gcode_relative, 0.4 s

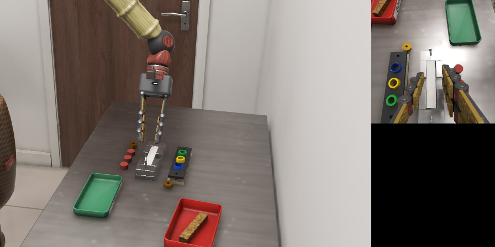R 643 -13 96, -2 -55 -84, -100 4 0, 33. Camera 821 -1220 747, -6 89 -45, 99 9 5

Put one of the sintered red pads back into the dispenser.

G91 G1 X-21.8 Y13.7 Z21.1 A11.4 B-0.6 C-0.3 S36.4
